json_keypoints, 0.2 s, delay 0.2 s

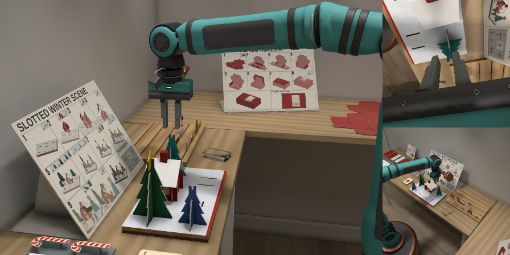R 619 -13 182, 0 1 -100, 97 25 0, 22. Base. Camera 104 933 548, 41 -85 -33, -90 -43 0
{"arm": {"points": [619.2, -14.1, 301.5, 598.3, -18.7, 181.6, 639.1, -8.1, 181.5]}, "base": [0.0, 0.0, 0.000]}

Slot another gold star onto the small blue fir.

{"arm": {"points": [648.8, -128.6, 272.6, 628.0, -134.4, 152.7, 668.8, -123.8, 152.5]}, "base": [-0.1, 0.1, 0.000]}
